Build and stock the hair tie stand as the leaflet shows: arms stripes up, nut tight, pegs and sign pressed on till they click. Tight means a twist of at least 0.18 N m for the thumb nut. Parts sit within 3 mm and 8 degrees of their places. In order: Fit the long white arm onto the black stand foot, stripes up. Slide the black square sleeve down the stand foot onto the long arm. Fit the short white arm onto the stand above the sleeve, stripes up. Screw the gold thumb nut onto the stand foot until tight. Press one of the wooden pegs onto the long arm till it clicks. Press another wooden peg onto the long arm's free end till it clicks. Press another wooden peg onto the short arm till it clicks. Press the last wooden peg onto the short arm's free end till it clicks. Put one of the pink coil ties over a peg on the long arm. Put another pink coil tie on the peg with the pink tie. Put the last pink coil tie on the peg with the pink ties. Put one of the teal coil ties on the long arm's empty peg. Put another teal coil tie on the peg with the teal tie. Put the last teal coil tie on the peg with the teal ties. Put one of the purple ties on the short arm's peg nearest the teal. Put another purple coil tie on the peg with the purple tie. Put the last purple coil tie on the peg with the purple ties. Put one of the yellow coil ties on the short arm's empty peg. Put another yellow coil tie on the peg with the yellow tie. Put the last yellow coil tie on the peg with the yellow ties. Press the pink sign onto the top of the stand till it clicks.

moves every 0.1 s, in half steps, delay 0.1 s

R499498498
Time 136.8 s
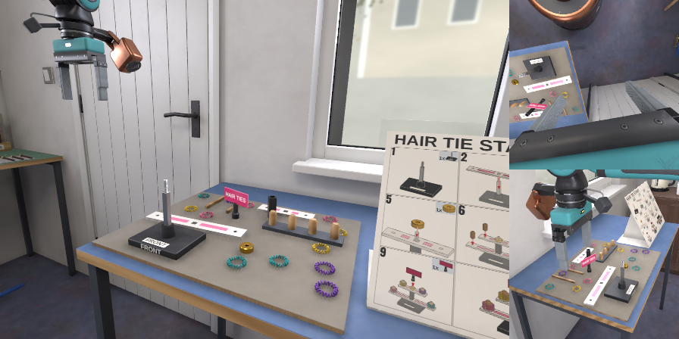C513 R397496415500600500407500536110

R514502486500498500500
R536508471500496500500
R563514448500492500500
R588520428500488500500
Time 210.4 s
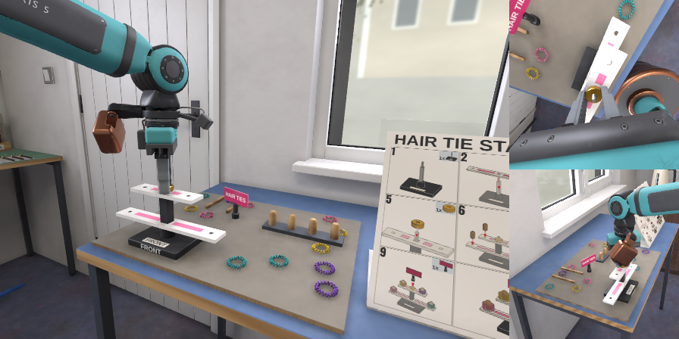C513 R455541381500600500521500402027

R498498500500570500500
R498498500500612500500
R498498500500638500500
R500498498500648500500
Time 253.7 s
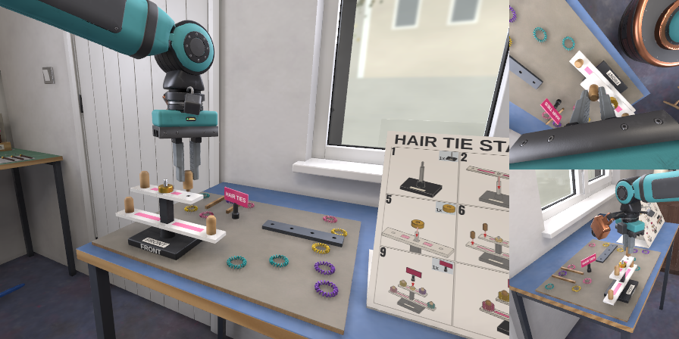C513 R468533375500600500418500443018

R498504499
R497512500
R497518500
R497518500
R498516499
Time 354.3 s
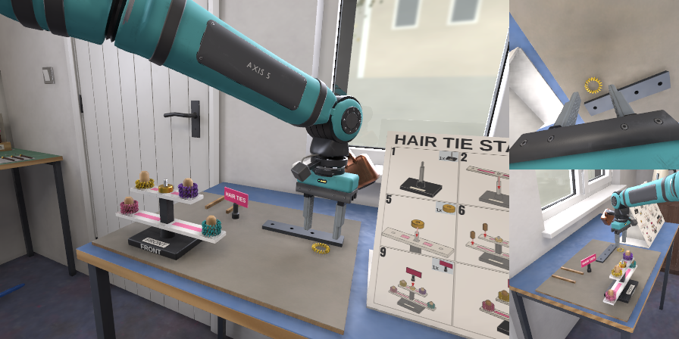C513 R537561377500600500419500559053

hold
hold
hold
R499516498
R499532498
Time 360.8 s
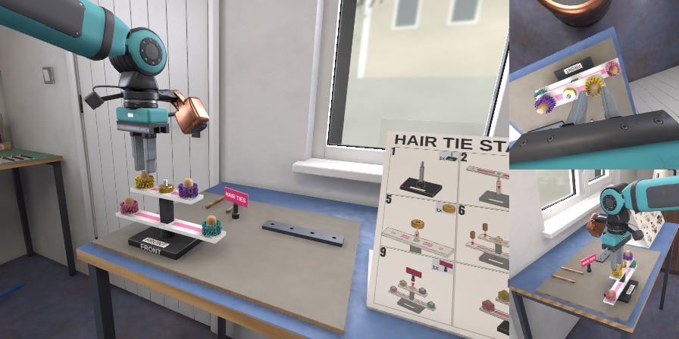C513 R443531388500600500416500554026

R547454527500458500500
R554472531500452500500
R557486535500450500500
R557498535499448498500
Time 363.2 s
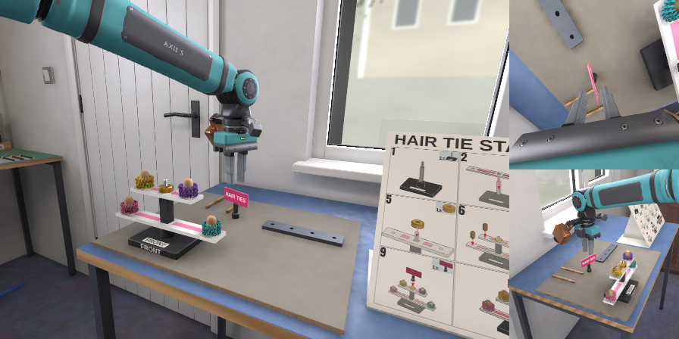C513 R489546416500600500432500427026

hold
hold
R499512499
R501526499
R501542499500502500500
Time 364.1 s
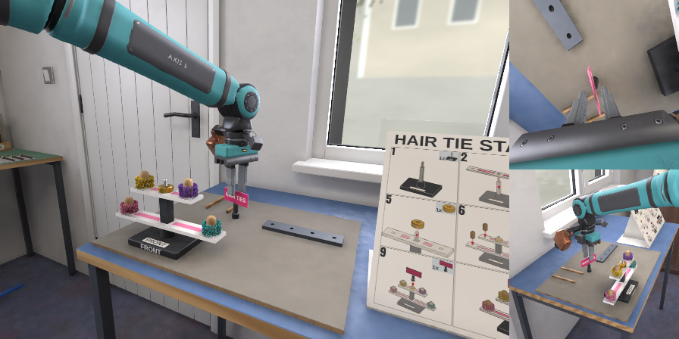C513 R490554416500600500431500427026

hold
hold
hold
hold
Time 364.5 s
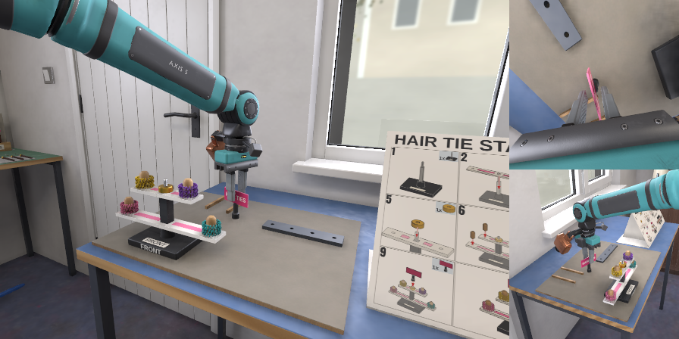C513 R490557416500600500431500427026

R499498499500500500474
hold
hold
hold
R496484498
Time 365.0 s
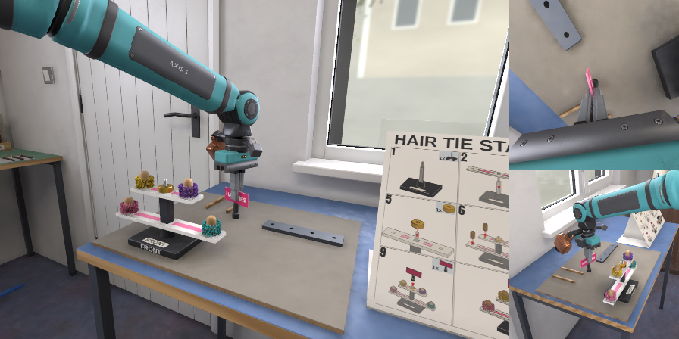C513 R490557416500600500431500427002

R493458496
R486426488501496499500
R476396478501494499500
R463382464501490499500
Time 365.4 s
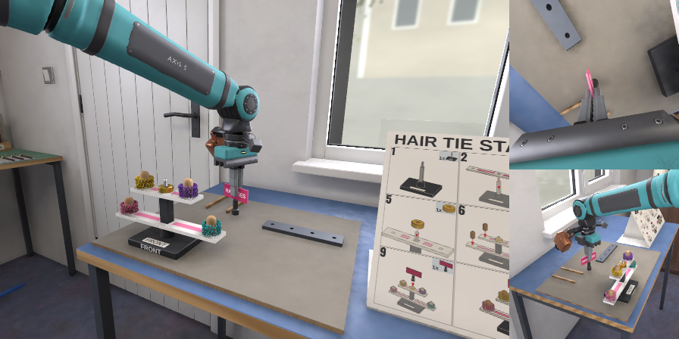C513 R489552415500600500431500427002

R450380449500486500500
R437388436499484501500
R426398427498480501500
R417412418498478501500
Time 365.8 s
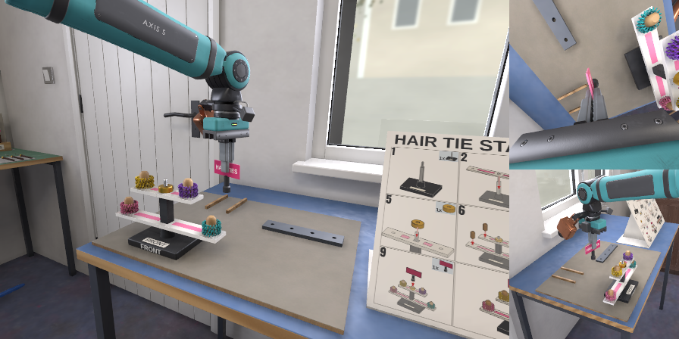C513 R483534408500600501436501423002

R411422412500476500500
R409434410500476500500
R410444411500478500500
R418456419498480501500
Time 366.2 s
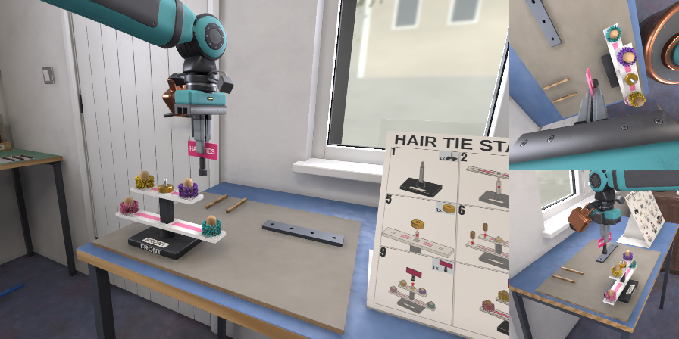C513 R470522395500600501447501415002

R430468430498482501500
R444482444498486501500
R462496461500490500500
R475510477500494500500
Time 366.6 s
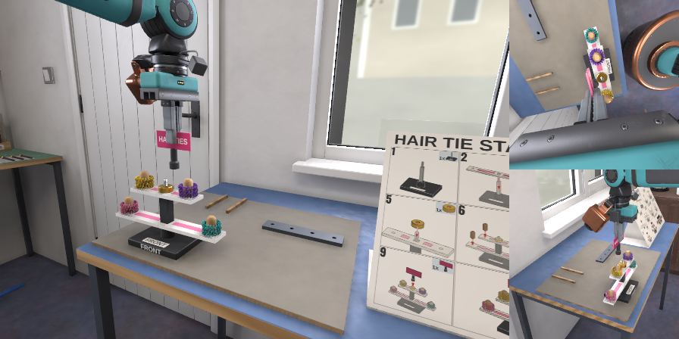C513 R458516384500600500456500410002

R488520488
R495520494
hold
R498506496
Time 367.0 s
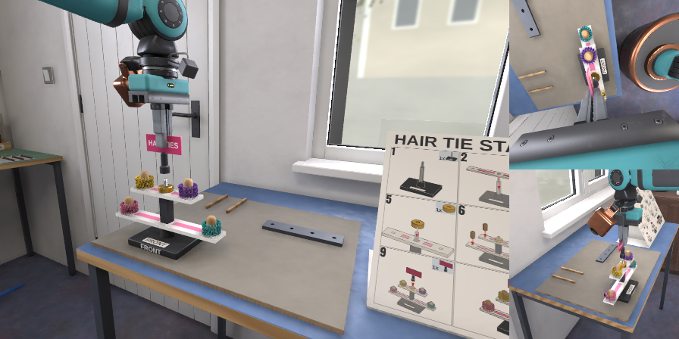C513 R455518381500600500458500409002

hold
hold
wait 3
R499504498
R499510498
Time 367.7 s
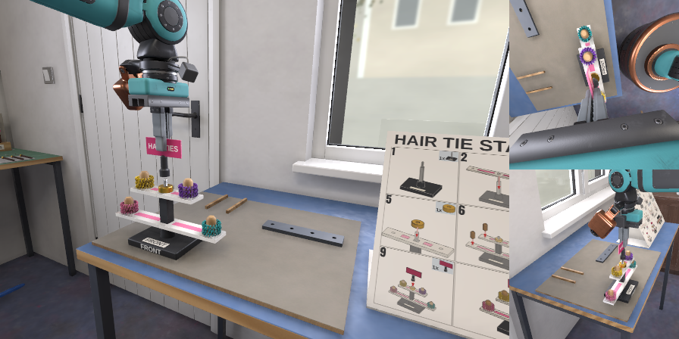C513 R455519381500600500458500409002

R499516498
R500516500
R499516498
R499516498
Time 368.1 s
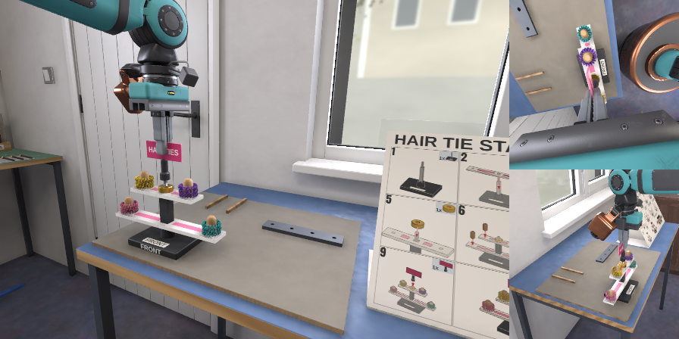C513 R455522381500600500458500409002

R497516499
R497514499
R497518499
R499524498
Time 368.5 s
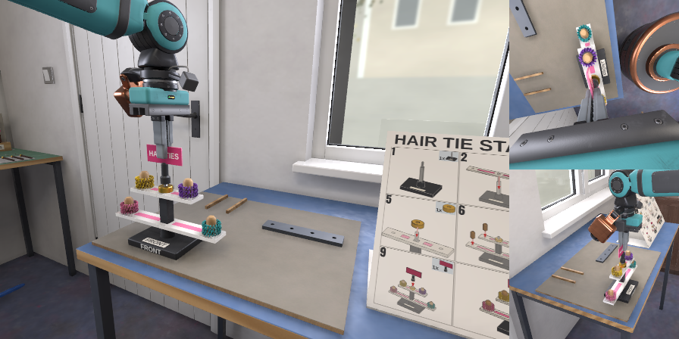C513 R456523381500600500458500409002

hold
R499520498
R499512498
R499504498
R499498498
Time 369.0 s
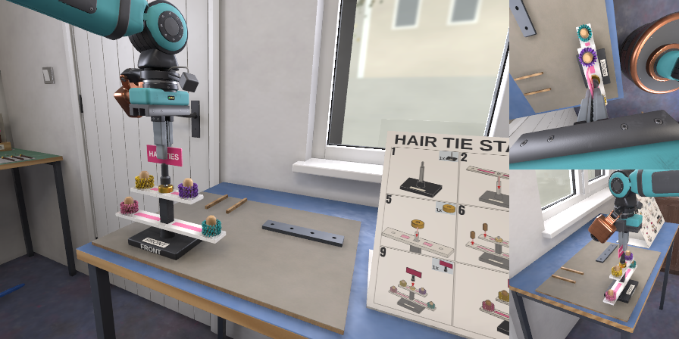C513 R456523381500600500458500409002

R499496498
hold
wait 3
R499496498500500500524
hold
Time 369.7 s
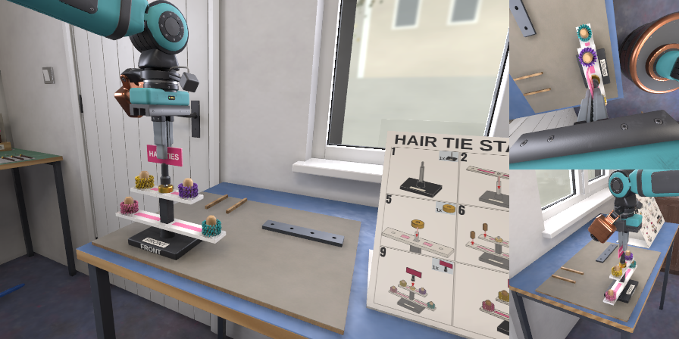C513 R456523381500600500458500409006

R497496499
hold
R497494499
R499474498
R499452498
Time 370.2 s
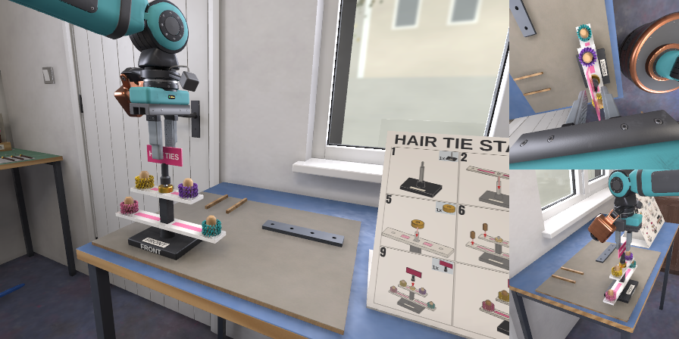C513 R456523381500600500458500409026

R499436498
R497432497500500500540
R491436486500500500540
R486438474500500500540
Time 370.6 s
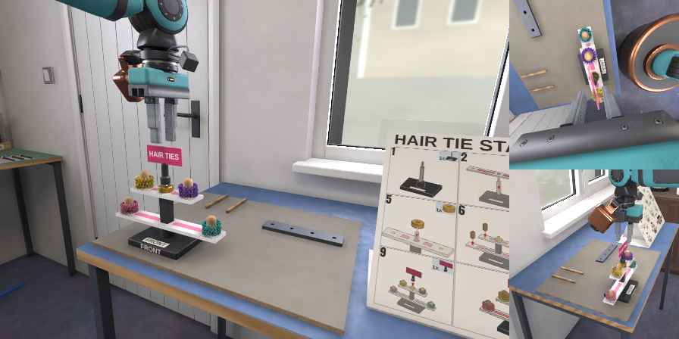C513 R456514381500600500458500409041

R481436458
R478434453
R480442456
R484456466
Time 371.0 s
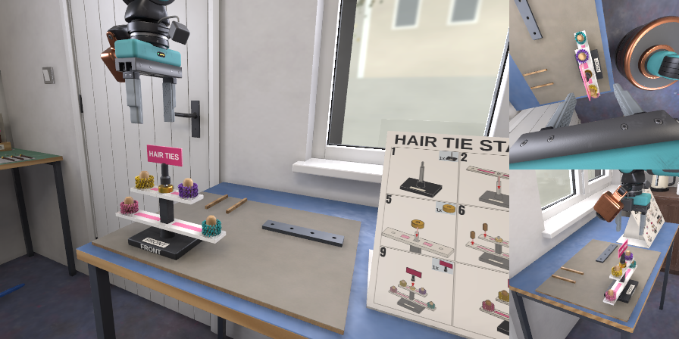C513 R453504375500600500458500409070

R490474478
hold
hold
hold
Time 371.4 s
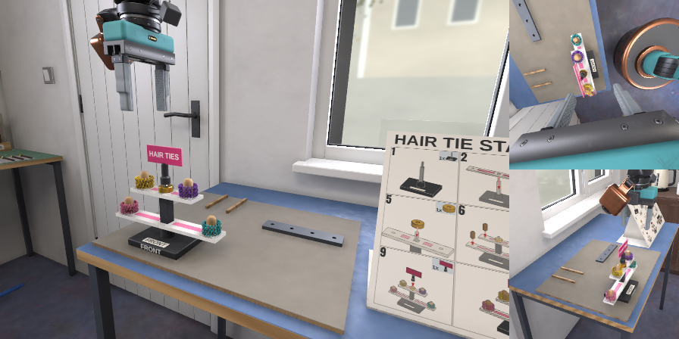C513 R451500372500600500458500409070

hold
hold
hold
hold
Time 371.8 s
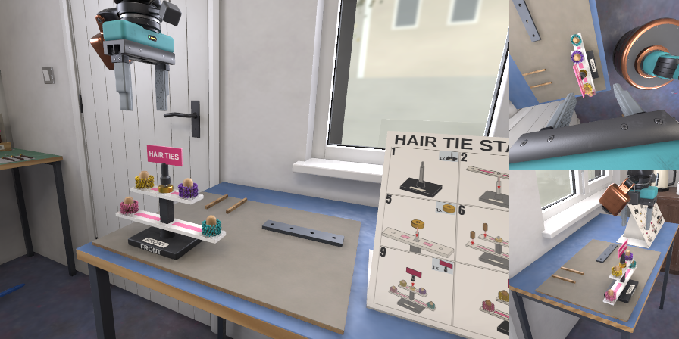C513 R451500372500600500458500409070

hold
hold
hold
hold
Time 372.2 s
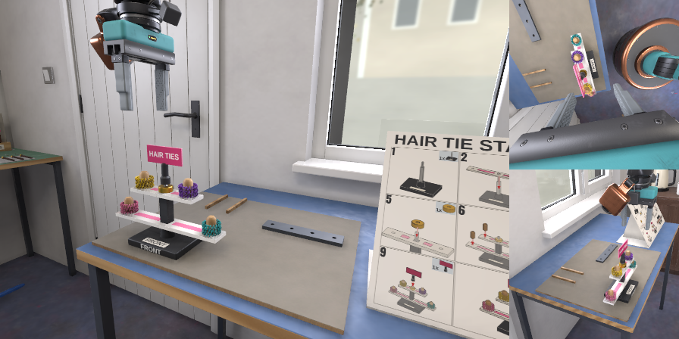C513 R451500372500600500458500409070

done
